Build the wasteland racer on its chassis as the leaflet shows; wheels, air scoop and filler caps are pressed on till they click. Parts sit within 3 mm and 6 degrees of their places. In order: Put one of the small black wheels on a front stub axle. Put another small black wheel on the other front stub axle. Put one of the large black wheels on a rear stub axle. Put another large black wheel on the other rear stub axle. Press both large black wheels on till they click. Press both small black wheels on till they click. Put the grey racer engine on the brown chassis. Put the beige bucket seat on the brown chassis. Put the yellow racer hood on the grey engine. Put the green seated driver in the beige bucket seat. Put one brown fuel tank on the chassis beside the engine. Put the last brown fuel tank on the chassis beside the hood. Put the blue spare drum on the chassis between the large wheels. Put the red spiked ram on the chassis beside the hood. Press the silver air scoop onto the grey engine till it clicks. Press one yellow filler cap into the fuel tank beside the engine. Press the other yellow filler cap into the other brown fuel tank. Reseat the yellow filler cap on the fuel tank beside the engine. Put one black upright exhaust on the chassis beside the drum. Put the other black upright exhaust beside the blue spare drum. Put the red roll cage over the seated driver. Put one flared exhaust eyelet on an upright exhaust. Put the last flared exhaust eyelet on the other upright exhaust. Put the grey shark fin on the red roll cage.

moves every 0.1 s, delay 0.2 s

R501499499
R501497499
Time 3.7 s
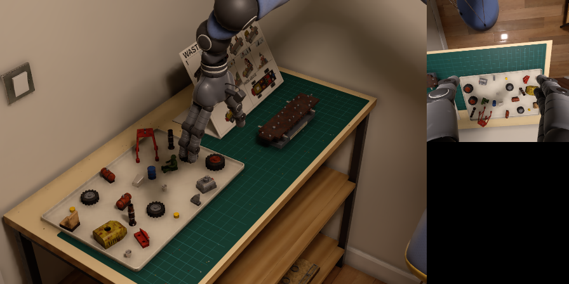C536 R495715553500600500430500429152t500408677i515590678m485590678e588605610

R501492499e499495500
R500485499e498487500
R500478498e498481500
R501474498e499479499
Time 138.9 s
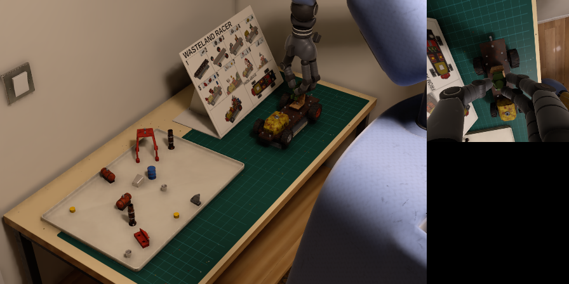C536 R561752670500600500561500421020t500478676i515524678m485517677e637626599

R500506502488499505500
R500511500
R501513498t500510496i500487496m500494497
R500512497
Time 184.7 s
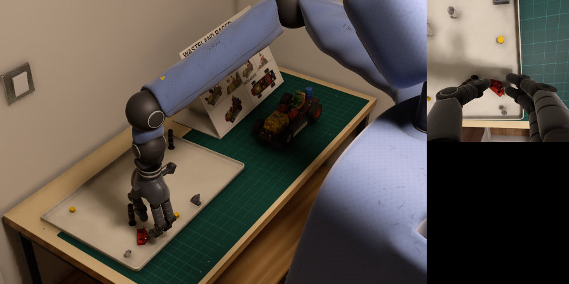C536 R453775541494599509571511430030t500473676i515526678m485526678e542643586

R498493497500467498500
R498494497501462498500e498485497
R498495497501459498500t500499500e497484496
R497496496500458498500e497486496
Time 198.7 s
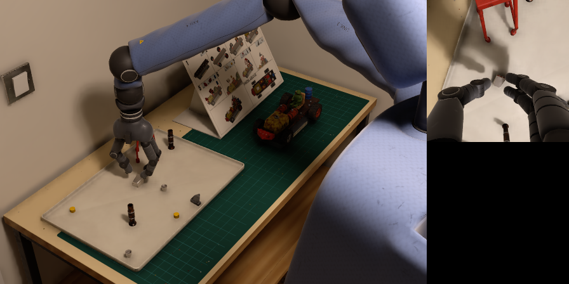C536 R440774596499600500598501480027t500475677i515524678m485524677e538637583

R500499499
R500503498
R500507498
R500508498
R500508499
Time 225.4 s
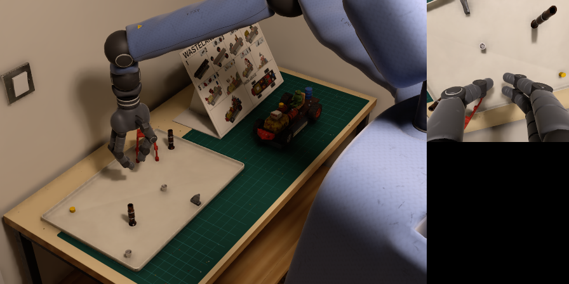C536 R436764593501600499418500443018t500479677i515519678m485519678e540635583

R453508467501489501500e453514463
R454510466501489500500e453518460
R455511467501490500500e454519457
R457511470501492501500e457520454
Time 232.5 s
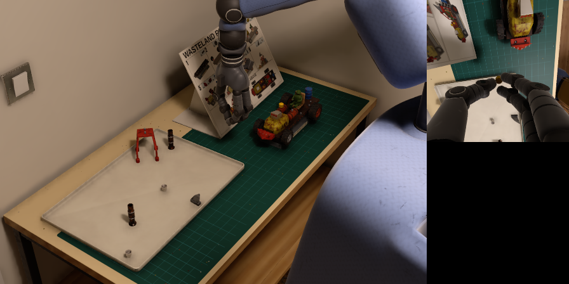C536 R510751628500600500570500428004t500486676i515515678m485509677e607621600

R551497526500484499500
R551499527500485499500
R549501527501486500500
R545506524501489500500e529512498
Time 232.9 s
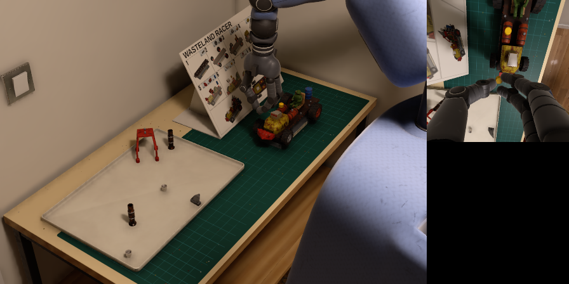C536 R532749640500600500585500448004t500486676i515515678m485509677e626622600

R538510521500492499500e522520500
R525514513500496499500e513519501
R512515506e502513502
R504509501
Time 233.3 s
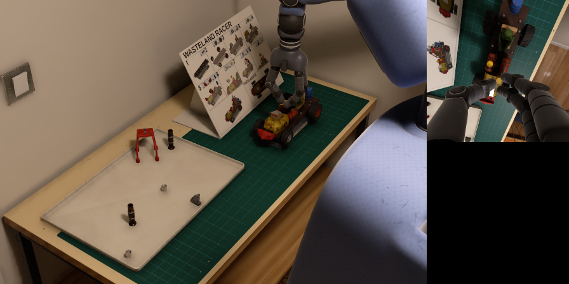C536 R551752651500600500593500463004t500486676i515515678m485509677e640626599

hold
R500499498
hold
hold
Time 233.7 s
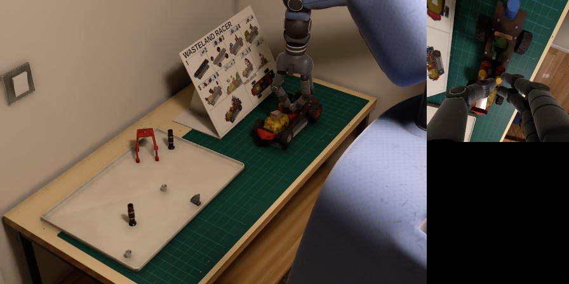C536 R555757653500600500593500464004t500486676i515515678m485509677e641629599

hold
R500498498
hold
hold
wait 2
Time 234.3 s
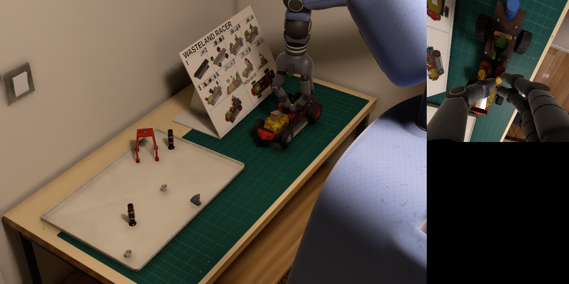C536 R555757653500600500593500464004t500486676i515515678m485509677e641629599

hold
R499498498
hold
R499498498
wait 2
R500500499501500499500
R500501499
R500502498501500499500
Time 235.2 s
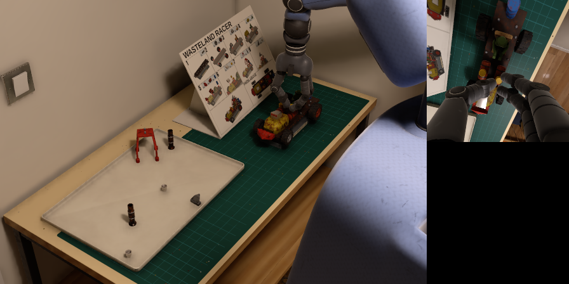C536 R555757653500600500593500464004t500486676i515515678m485509677e641629599

R500503498
R500504498
R500503499
R499501499
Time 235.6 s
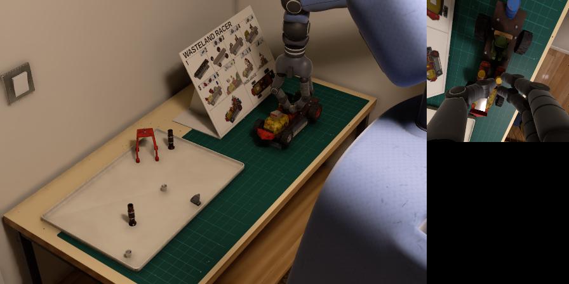C536 R555758653502600501593499464004t500486676i515515678m485509677e640630599

hold
hold
R500499498t500501500i500497499
R500498498i500499500
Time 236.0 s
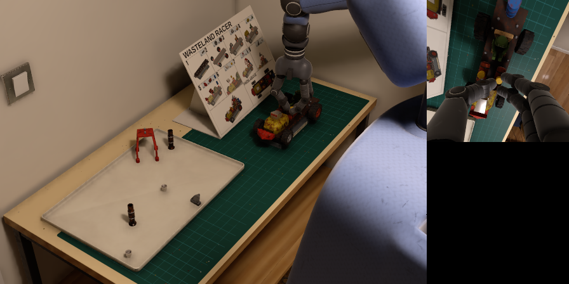C536 R555759653502600501593499464003t500486676i515515678m485509677e640630599

Rt500499500i500501500m500501500
Rt500498500i500502500m500503500
Rt500496500i500503500m500504500
R500498499t500495500i500504500m500505500
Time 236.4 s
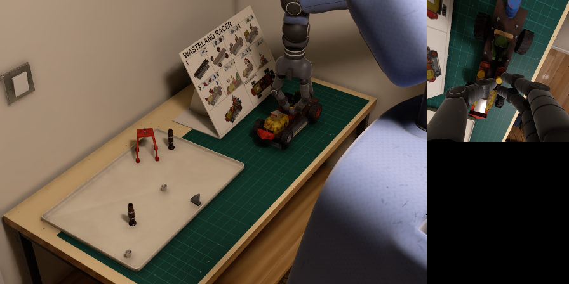C536 R555759653502600501593499464005t500485677i515516679m485509677e640630599

R500494499t500493500i500508500m500511501
R500491498i500505500
R502488498t500496500
R505489497m500504500
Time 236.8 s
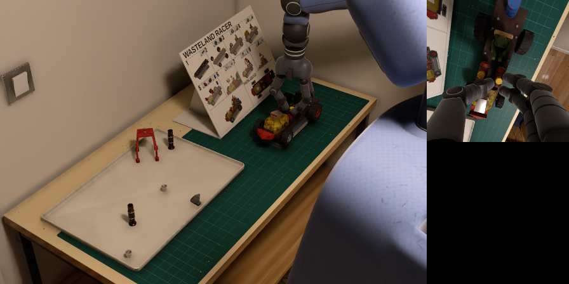C536 R555759653502600501593499464015t500480677i515520678m485514678e640630599

R511492497
R515496496
R515498496
R511499497
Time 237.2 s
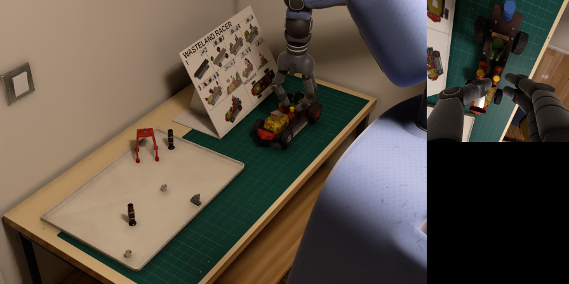C536 R557755652501600501593499464024t500476677i515523678m485522678e643629598

R506500498
R501501498
R499503498
R499505499
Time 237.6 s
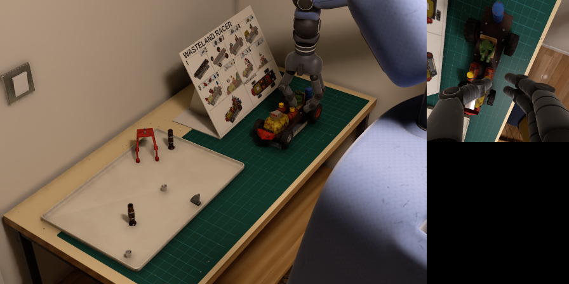C536 R562755652501600501593499464024t500476677i515523678m485523678e648629597

R500506499
R501508498
R502510498
R502512498t500497502e491505503
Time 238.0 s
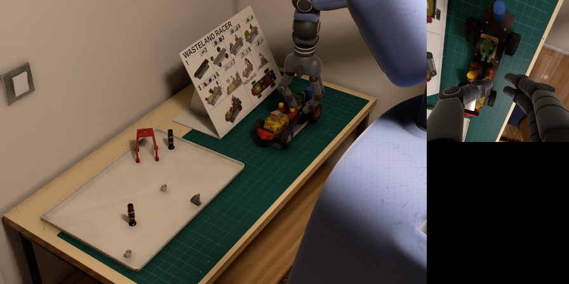C536 R561757652501600501593500464022t500478675i515523678m485523678e647630598

R503512498t500496503
R503513498t500494504
Rt500493504
R504512497t500492504
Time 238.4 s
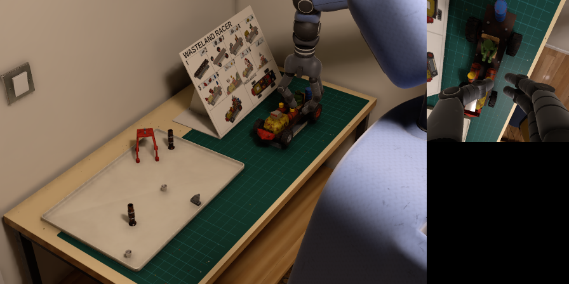C536 R561757652500600502593501464021t500480674i515523678m485523678e647630598

R504508497t500491505
R504504497t500490505
R503501497t500490505
R502498498
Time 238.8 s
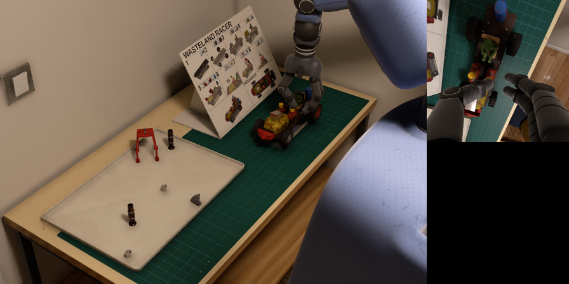C536 R561757652499600502593502464021t500479675i515523678m485523678e648630597

R500495498t500492503
R500493498
R499494498t500497501
Rt500503498
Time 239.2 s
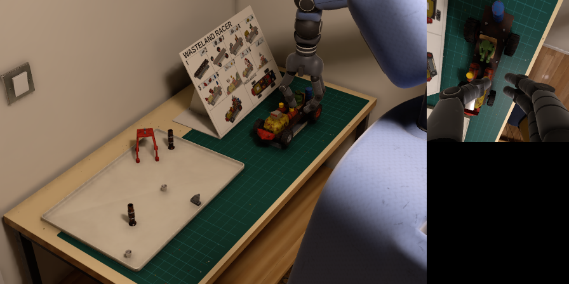C536 R562756652500600501593500464028t500473679i515523678m485523678e648629597

R500497497t500506497
Rt500506497
R500497499t500507499i500496500m500497500
R497491500t500507498i500495499m500496499
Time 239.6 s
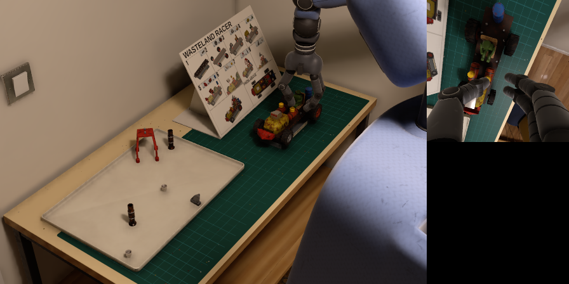C536 R562755651501600501593499464028t500472678i515523678m485523678e648629597

R492485501t500503500i500497500m500497500
R482485505t500506498i500494498m500495499
R472490509499499501500t500499500i500501500m500500501e470496506
R469499511i500501500
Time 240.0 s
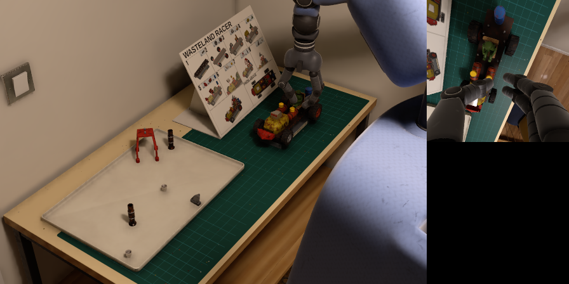C536 R560751652501600501593499464017t500480676i515519678m485519678e644627598

R472507510500500501500t500497501
R482511506t500499501m500501500
R492510502
R499506499
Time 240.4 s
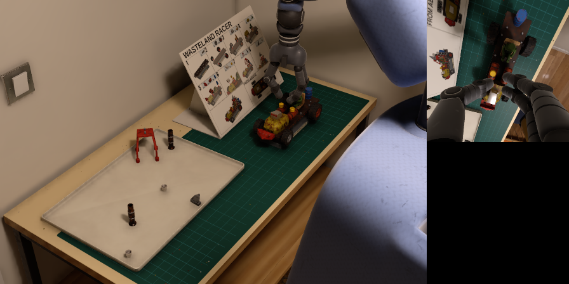C536 R549752657500600500593499464017t500479676i515519678m485519678e634627600

R500501499
hold
hold
R499499498
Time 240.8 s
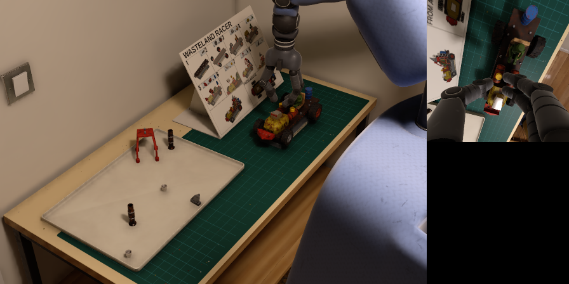C536 R547755658500600500593500464018t500479677i515519678m485519678e632629601

hold
hold
hold
R501500499
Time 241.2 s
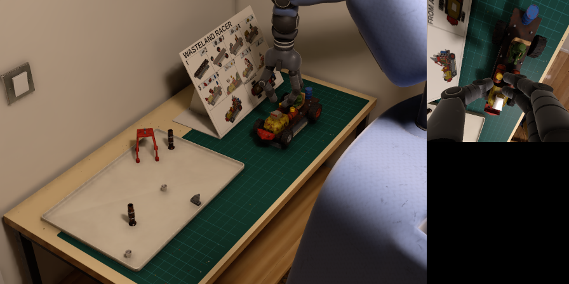C536 R547755658500600500593500464018t500479677i515519678m485520678e632629601

R501503499
R501505499
R500506499
R500506498
R500505498
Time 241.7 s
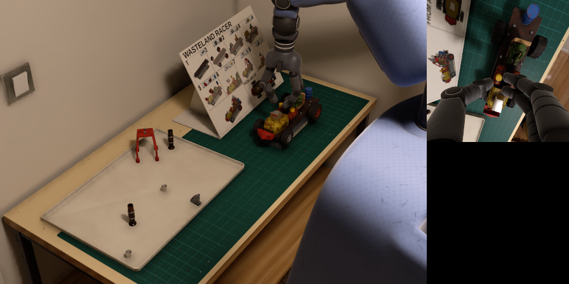C536 R547757658500600500593500464018t500479677i515519678m485520678e632630601

R500502498
hold
hold
R500498499t500504500i500496500m500495500
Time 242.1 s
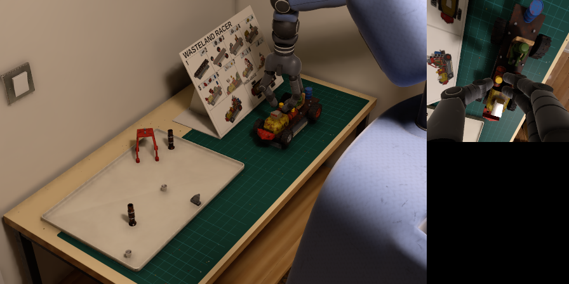C536 R547760658500600500593500464018t500479677i515519678m485520678e631631601

Rt500505500
Rt500505500i500495500m500494500
Rt500505500i500495500m500494500
Rt500505500i500500501m500494500
Rt500500499i500501500m500494500
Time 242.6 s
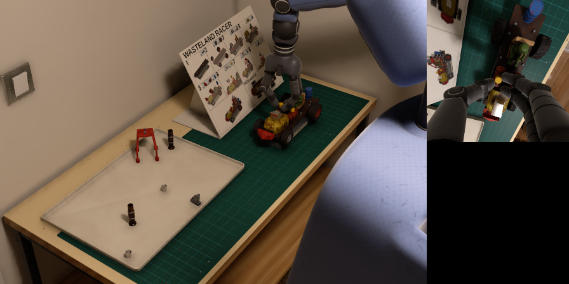C536 R547760658500600500593500464010t500483677i515516678m485515678e631631601

Rt500502499i500497499m500499499
Rt500504499i500494498m500499499
Rt500505499
hold
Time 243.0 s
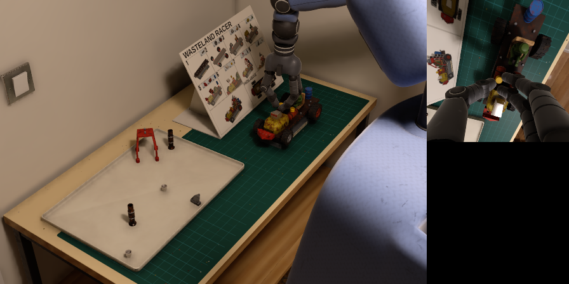C536 R547760658500600500593500464006t500485677i515517679m485509678e631631601

hold
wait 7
R500497498
R500496498
R500495498
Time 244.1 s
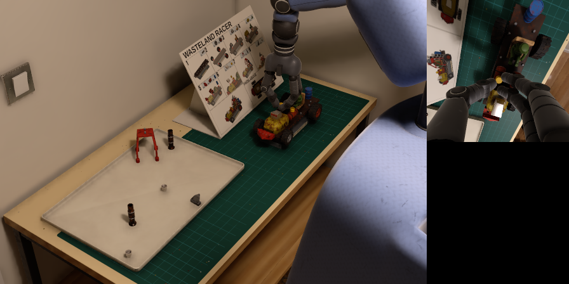C536 R547760658500600500593500464004t500486677i515516679m485509678e632631601

R500495499
hold
hold
R500498498
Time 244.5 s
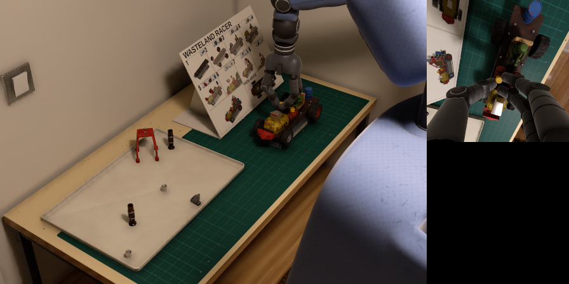C536 R547759658500600500593500464004t500486677i515516679m485509678e632631601

hold
hold
R500499498
R500501498
R499501499
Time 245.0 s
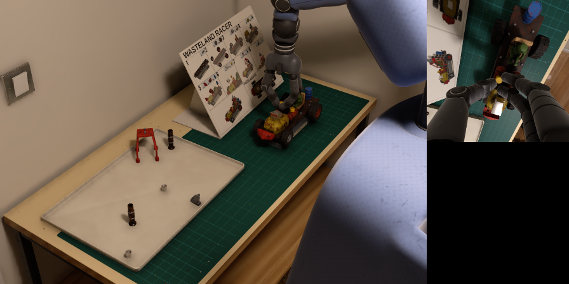C536 R547758658500600500593500464004t500486677i515516679m485509678e632631601

R499501499
hold
R500499498
hold
